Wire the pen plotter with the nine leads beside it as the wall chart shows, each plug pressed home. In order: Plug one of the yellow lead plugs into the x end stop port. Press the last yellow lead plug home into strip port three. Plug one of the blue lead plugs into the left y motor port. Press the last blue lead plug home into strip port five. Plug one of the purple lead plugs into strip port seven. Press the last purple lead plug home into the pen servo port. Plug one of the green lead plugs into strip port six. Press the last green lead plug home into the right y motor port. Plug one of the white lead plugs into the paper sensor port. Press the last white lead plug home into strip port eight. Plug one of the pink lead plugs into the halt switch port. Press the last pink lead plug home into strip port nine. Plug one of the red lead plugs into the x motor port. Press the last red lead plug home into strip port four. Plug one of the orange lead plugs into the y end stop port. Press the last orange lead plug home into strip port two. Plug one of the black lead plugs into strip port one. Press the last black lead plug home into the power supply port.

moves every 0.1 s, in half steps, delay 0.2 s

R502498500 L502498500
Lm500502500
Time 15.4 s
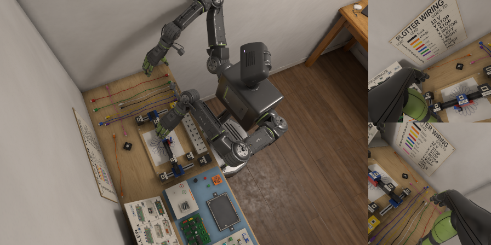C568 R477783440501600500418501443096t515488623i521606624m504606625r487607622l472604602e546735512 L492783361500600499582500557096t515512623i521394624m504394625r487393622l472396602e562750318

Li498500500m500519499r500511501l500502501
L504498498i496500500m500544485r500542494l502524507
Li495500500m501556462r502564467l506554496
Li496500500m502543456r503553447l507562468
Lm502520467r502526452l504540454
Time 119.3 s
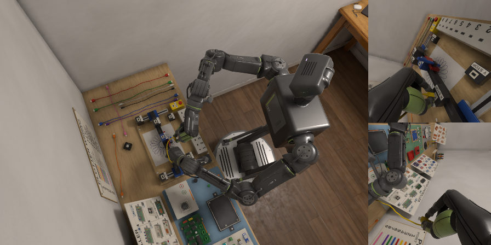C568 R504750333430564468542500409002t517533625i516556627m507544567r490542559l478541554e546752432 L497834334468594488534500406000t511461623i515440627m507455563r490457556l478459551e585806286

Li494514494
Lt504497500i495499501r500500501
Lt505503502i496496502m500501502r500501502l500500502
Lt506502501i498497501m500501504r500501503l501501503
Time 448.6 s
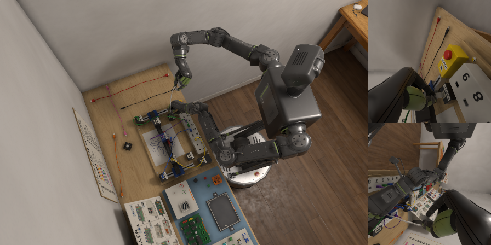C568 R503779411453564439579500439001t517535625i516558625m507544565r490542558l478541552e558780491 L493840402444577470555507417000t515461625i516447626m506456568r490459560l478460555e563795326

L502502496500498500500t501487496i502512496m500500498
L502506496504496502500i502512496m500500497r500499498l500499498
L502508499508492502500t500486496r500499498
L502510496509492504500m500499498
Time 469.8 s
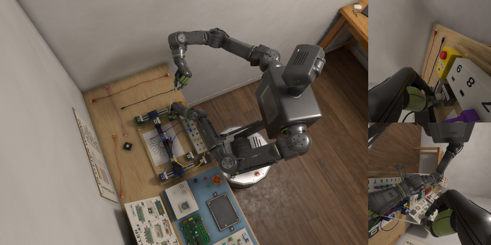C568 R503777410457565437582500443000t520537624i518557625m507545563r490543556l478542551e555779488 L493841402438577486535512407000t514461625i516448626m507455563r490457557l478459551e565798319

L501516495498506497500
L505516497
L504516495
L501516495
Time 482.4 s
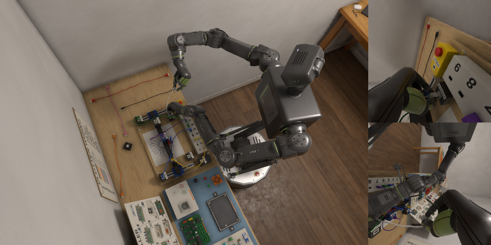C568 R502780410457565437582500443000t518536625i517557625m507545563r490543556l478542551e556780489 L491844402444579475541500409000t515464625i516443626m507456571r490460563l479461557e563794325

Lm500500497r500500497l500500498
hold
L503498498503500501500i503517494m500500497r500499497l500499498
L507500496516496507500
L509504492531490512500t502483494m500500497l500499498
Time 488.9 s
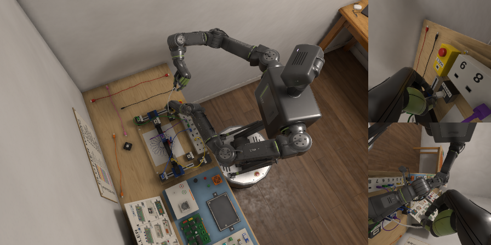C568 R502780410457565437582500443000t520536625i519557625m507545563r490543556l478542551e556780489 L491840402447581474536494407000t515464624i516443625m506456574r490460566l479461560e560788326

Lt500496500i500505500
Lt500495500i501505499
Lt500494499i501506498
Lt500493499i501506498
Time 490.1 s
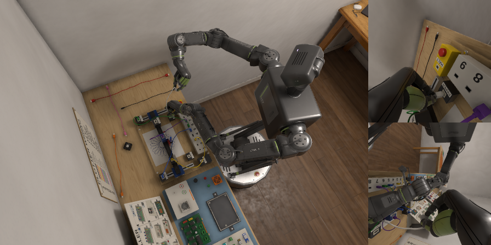C568 R502780410457565437582500443000t520536625i519557625m507545563r490543556l478542551e556780489 L491840402447581474536494407000t515459625i517448626m506456571r490460563l479461557e560788326

Lt501489498i501507498m500500498
L505500497t501489497i501508497m500500498r500499499l500499499
Lt501488497i501509497r499499498l500499499
Lm500500498l500499498
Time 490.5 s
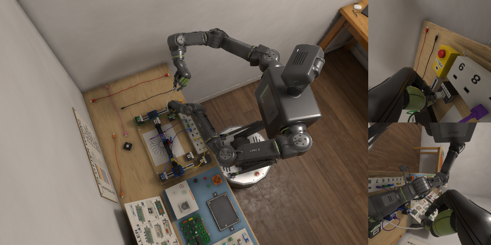C568 R502780410457565437582500443000t519536625i519557625m507545563r490543556l478542551e556780489 L492840402447581474536494407000t514459626i517448626m506456568r490459560l479460555e560788325

hold
L502504496m500500498r500499498
L504506495
L506510494503498501500
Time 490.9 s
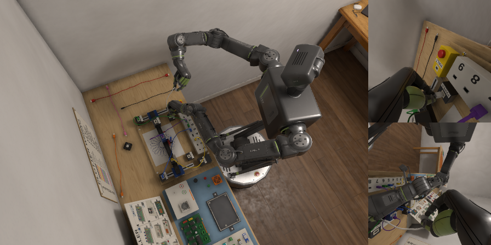C568 R502780410457565437582500443000t519536625i519557625m507545563r490543556l478542551e556780489 L493840402447581474536494407000t514459626i516447626m506456566r490459559l478459553e561788325

L506512494
L506516494
L504518495499498498500
hold
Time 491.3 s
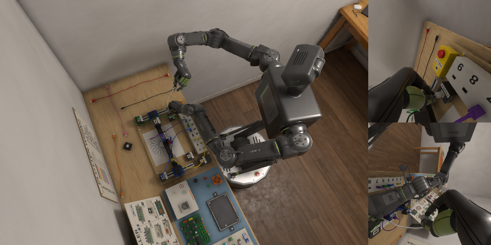C568 R503780410457565437582500443000t519536625i519557625m507545563r490543556l478542551e556780489 L493840402446581475537496407000t514459626i516448626m506456565r490458557l479459553e561789324

L504516495
hold
L502514492
hold
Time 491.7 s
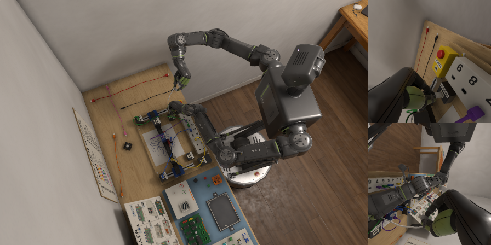C568 R503780410457565437582500443000t519536625i519557625m507545563r490543556l478542551e555780489 L493841402446580475537496407000t514459626i516448626m506456565r490458557l479459553e561789324

hold
hold
L504514495
hold
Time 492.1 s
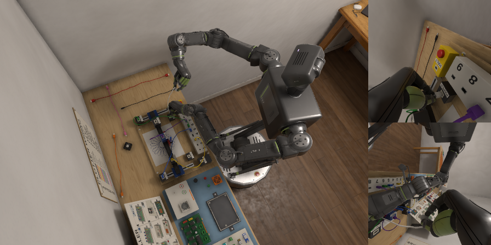C568 R502780410457565437582500443000t519536625i519557625m507545563r490543556l478542551e555780489 L493841402446580475537496407000t514459626i516448626m506456565r490458557l479459553e561789324

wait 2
L504516495t501488496i502511496l500499499
L504518495i502512496m500499499r500499499
L504520495
L505520492r500499499l500500499
L505522492m500500499
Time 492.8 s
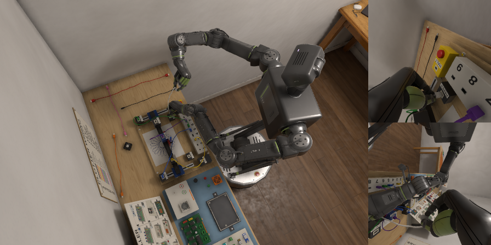C568 R503780410457564437582500443000t519536625i519557625m507545563r490543556l478542551e555780489 L493841402446580475537496407000t514458625i516447626m506455564r490457557l478458552e561789324

hold
hold
L504522491
hold
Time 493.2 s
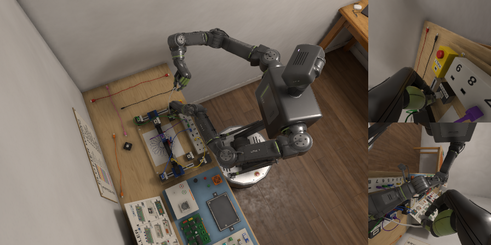C568 R503780410457565437582500443000t519536625i519557625m507545563r490543556l478542551e555780489 L493841402446580475537497407000t514458625i516448626m506455563r490457556l478458551e561790324

hold
L501522490
L499522491
hold
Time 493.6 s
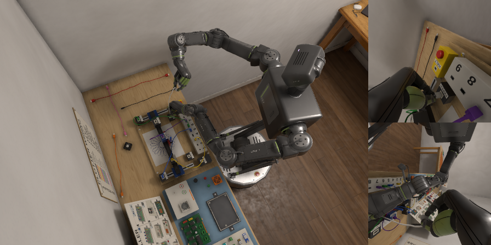C568 R503780410457565437582500443000t519536625i519557625m507545563r490543556l478542551e555780488 L493841402446580475537497407000t514459625i516448626m506455563r490457556l478458551e561790324

L503522493
hold
hold
hold
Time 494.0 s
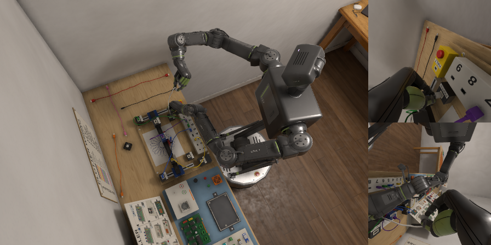C568 R503780410457565437582500443000t519536625i519557625m507545563r490543556l478542551e555780488 L493841402446580475537497407000t514460626i516448626m506455563r490457556l478458551e561790324

L503526489t502485495i502512495
L504528488i502513495
L504528488
hold
hold
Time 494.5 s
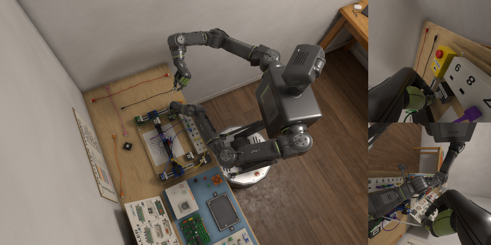C568 R503780410457564437582500443000t519536625i519557625m507545563r490543556l478542551e555780488 L493842402446580475537497407000t513459625i516447626m506455563r490457556l478458551e561790324

hold
L503524489
hold
hold
L504522491
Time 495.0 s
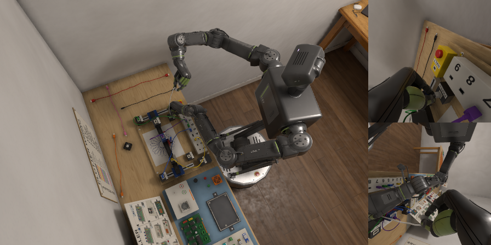C568 R503780410457565437582500443000t519536625i519557625m507545563r490543556l478542551e555780489 L493842402446580476537497407000t513458625i516447626m506455563r490457556l478458551e561790324

hold
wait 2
L505516492e499498503
L503510493
L502506496t503493497i502509497m500500502r500501501l500501501
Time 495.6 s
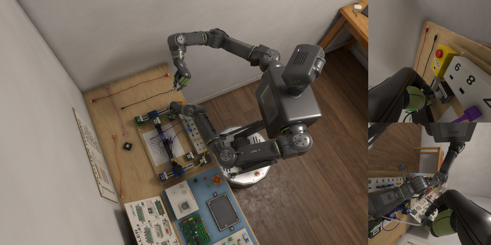C568 R503780410457565437582500443000t519536625i519557625m507545563r490543556l478542551e555780488 L493842402446580475537497407000t513458625i516447626m506455563r490457556l478458551e561790324

L502504496t502503499i500499499m500500506r500502506l500501503
L501502497t502509499i499492499m500501510r500501506l501503506
R505498497 L503498498t502510499i499490499m500502508r500501505l501502507
R505504492 L513490502t502509500i499489500m500501505l501501505
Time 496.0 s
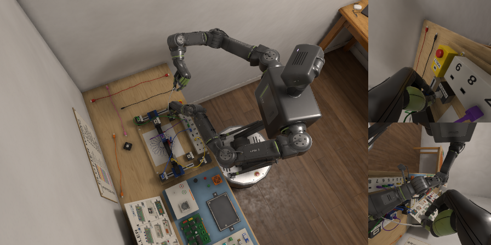C568 R502780410457565437582500443000t519536625i519557625m507545563r490543556l478542551e555780489 L493842402447581475538496407000t513460624i516447626m506455567r490459559l478459553e561789325

R503512489496500498500 L519478505t500504500i499492500m500500502r500500502
R502518487492498491500 L527464510i500498501r500500502l500500502
R502518487489494486500 L532454511501502502500i500501500m500500501
R501520486485492483500 L537448511502510511500r500500502
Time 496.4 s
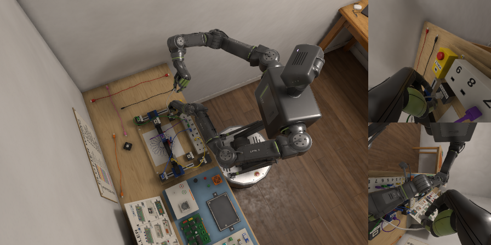C568 R502782408458564436582497443000t519536625i519557625m507545563r490543556l478542551e556781488 L495839403447581474538495408008t515469624i515436625m506456574r490459563l479461559e561788324

R499520487482492481500 L537450508501518521500t500505500i499496500r500501501
R499520487478492476500 L539450502500526528500i499496500r500501501
R499520487477490474500 L541450494502532534500
R499522487476490472500 L544448483504536537500
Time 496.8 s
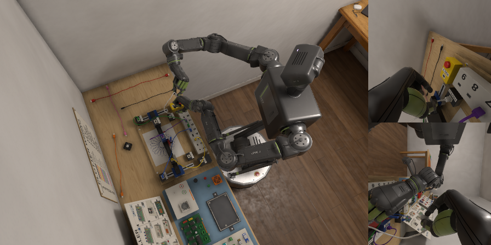C568 R502786406470561426584479449000t519536625i519557625m507545563r490543556l478542551e554786485 L502829405437575480529499404010t515471624i515435625m506457574r490459565l478461560e561785320

R499524487476490472500 L546448472504536537500e525494422
R499524487476490472500 L551446460502536538500e533490415
R501522486477490474500 L553444452502536538500
R501522486480490475500 L553444445503534536500
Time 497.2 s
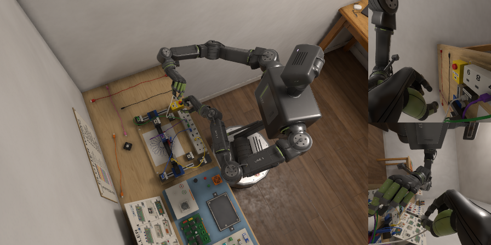C568 R502791403488551415580454462000t519536625i519557625m507545563r490543556l478542551e553792478 L511817402416555501502506400014t515474624i515433625m506456574r490460566l478461560e565785306

R501522486482492478500 L548446443502532534500
R501522486484494481500 L532454453502530531500
R502520487489496486500 L513464464501528529500
R502518487495496491500 L490476480500524523500
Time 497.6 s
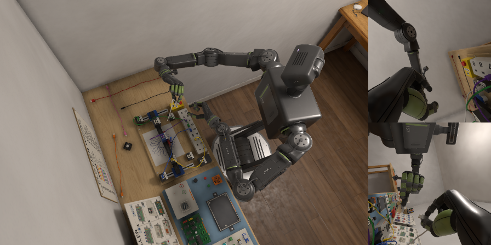C568 R502796400502538408572435475000t519536625i519557625m507545563r490543556l478542551e551797470 L521805392408531524476504403014t515474624i515433625m506456574r490460566l478461560e575782286

R503516489 L472486496500516516500
R503508493500500500500 L465496507501508509500
L469500511
L484500508
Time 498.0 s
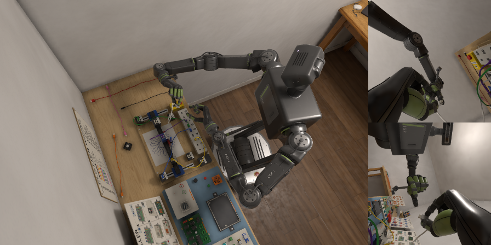C568 R502799397507535406569430479000t519536625i519557625m507545563r490543556l478542551e550800465 L518800389409517538462500408014t515474624i515433625m506456574r490460566l478461560e581780280

L497498502
hold
hold
L497498502t500497500i500503500
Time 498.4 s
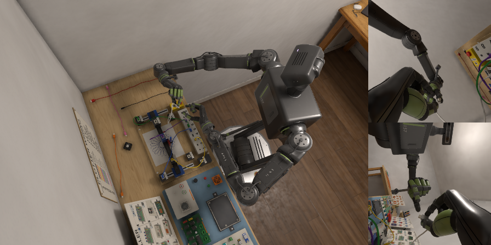C568 R502799397506534406569431479000t519536625i519557625m507545563r490543556l478542551e551800465 L514800391409516538461499408014t515474624i515433625m506456574r490460566l478461560e579781282

L490498503t500496499m500500499l501500499
L487500505t500497500m500500499l501500500
L484500505499498503500t500497500i500503500l500500499
L482500506t500500501i500501500m500500501
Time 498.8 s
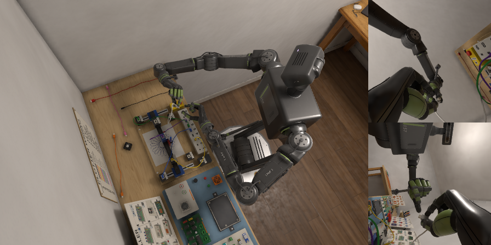C568 R502799397506534406569431479000t519536625i519557625m507545563r490543556l478542551e551800465 L513800391409516538461499408010t515471624i515435625m506457574r490460566l479461560e578781283

L481498507499498503500t500498500i500504499m500500501
L481498507t500501500i500499500
L484498505498498501500l501500501
L489500504
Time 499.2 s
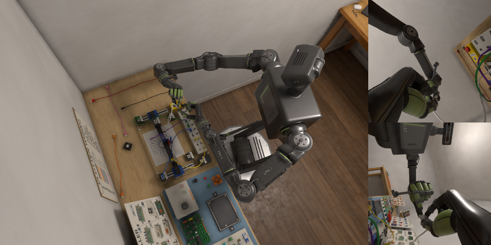C568 R502799397506534406569431479000t519536625i519557625m507545563r490543556l478542551e551800465 L508801393408515537462498407007t515470624i515438625m506457574r490460566l478461559e576781285

L490498503499500503500
L496498500499500503500
hold
hold
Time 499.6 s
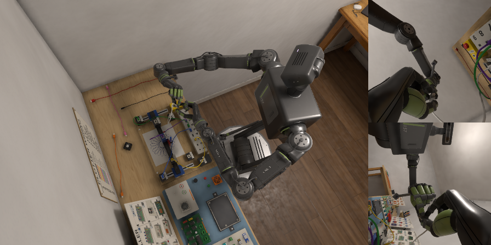C568 R502799397506534406569431479000t519536625i519557625m507545563r490543556l478542551e551800465 L505801394408515536463497407009t515471624i515436625m506456574r490460566l479461560e574781287

hold
L501498502497498499500
L501498502496496500500t500496500i500504500
L501498502
L503500501500498500500t500496500i500504500
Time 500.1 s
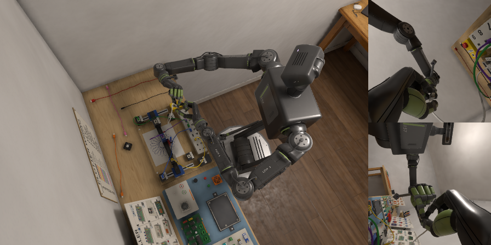C568 R502799397506534406569431479000t519536625i519557625m507545563r490543556l478542551e551800465 L505801394408515535464496407009t515471624i515436625m506456574r490460566l479461560e574780288

Lt500496500i501505500
hold
Lt500497500i501505500
Rt502522491 Lt500496500i499500500
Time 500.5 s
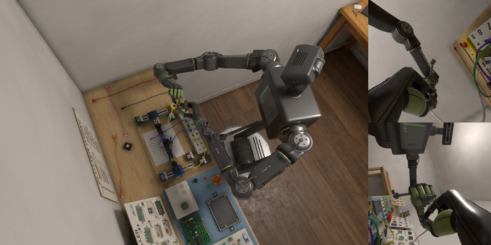C568 R502799397506534406569431479000t519536625i519557625m507545563r490543556l478542551e551800465 L505801394407515534465495406002t515466624i516441626m506457574r490460566l479461560e573780288

Lt500497499i500504498m500500499l500500499
Lt500493498i501508497m500500497r500500498l500499498
Lt501490496i502513495r500500497l501500497
Li502512496m500500497l501500497
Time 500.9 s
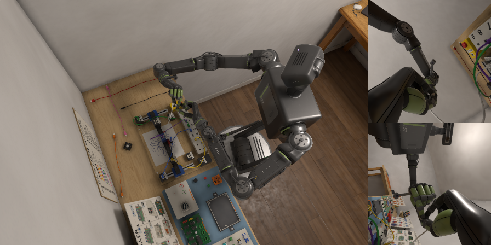C568 R502799397506534406569431479000t520536625i519557625m507545563r490543556l478542551e551800465 L505801394407515534465495406000t515464624i516442625m506456574r490460566l479461560e574780288

Lm500500497r500500497l501500497
Lm500500497r500500497
Lm500500497l500500498
Lm500500497r500500497l500500498
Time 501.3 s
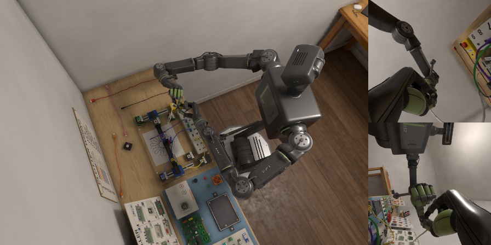C568 R502799397506534406569431479000t520536625i519557625m507545563r490543556l478542551e551800465 L505801394407515534465495406000t515464624i516444625m506456570r490460562l479461556e573780288

Rt502517494i501482492
Rt501506498i500494498 Lm500500497r500499497l500499498
Rt500499500i500501500
Rt500497500i500503500 Lt501490497m500500497l500499498
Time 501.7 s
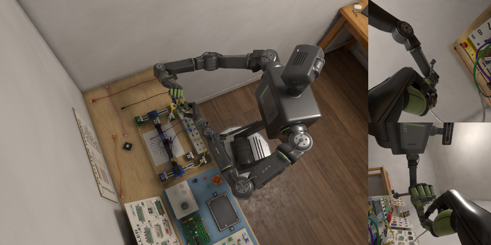C568 R502799397506534406569431479000t520536625i519557625m507545563r490543556l478542551e551800465 L505801394407515534465495406000t515464624i516444625m507456567r491460559l479461554e573780288

Rt500497500i500503500 Lm500500497r499499498
hold
Rt500498500m500500501r500500501l500500501
Rt497499500i498501500m500499505r500498504l501499504 Lm500499499r500498499l500499499
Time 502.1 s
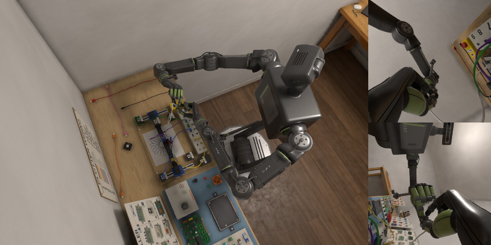C568 R502799397506534406569431479005t520533625i519560625m507545563r490543556l478542551e551800465 L505801394407515534465495406000t515464624i516444625m507456564r490459557l479460552e574780288

Rm500499506r500499503l500499503
R502496499503498501500t497500500i498501500m500500506r500498506l501498505
R499494498506494499500t498500499m500500506r500500504l500500503
R496492498510490497500i499501500m500500505r500500504l500500503
R496490498511490496500t499500500m500499504r500500502l500500502
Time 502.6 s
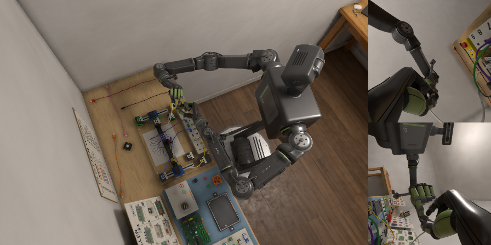C568 R502799397507535407569431479006t517532625i517562625m507544568r490541560l478540554e550800465 L505801394407515534465495406000t515464624i516444625m507455562r490457556l478459551e574780288

R496490498512490497500i499500500m499500502r500500502
R496492498511488498500r500500502l501500501
R496492498508490498500r500500502l501500501
R499494498508494498500
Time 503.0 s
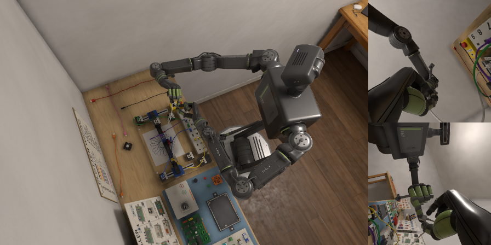C568 R501798397514542410569431479006t516531624i516562625m507543574r490541564l478540558e546794460 L505801394407515534465495406000t515464624i516444625m507455562r490457556l478459551e574780288

R502494499r500499501
Rl500499501
hold
hold
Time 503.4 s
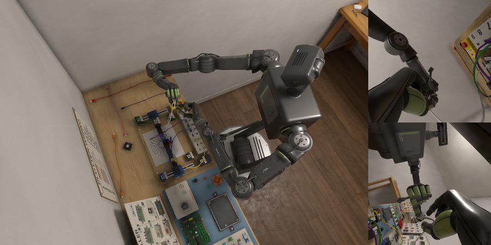C568 R500798397520546413569431479006t516532625i515562625m506544574r490541566l478540559e543788454 L505801394407515534465495406000t515464624i516444625m507455562r490457556l478459551e574780288

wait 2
R507496500l501500500
hold
R507498500
hold
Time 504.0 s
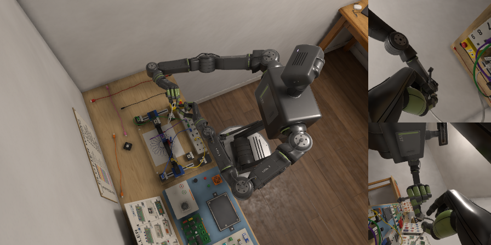C568 R500798397520546413569431479006t516532625i515562625m506544574r490540566l479539560e543788454 L505801394407515534465495406000t515464624i516444625m507455562r490457556l478459551e574780288

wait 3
R506496499t499506500i500495500
hold
Rt500506500i501495500
Rt500506500i501495500
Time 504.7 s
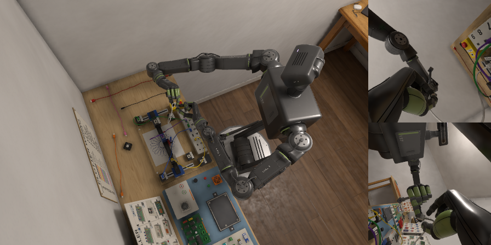C568 R500798397520546413569431479005t515532625i515562625m506544574r490540566l479539559e544789455 L505801394407515534465495406000t515464624i516444625m507455562r490457556l478459551e574780288

Rt500506500i500495500
Rt500506500i500495500
Rt500507499i501494499
Rt500507499i501493498
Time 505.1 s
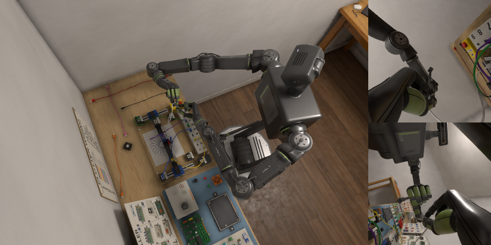C568 R500797397520546413569431479000t515539625i516556626m506544574r490540566l479539559e544789455 L505801394407515534465495406000t515464624i516444625m507455562r490457556l478459551e574780288

Rt500505499i501492498
Rt500507498
Rt501511496i502487496m501500497r500500497l500500498
Rt501513496i502487496l501500497
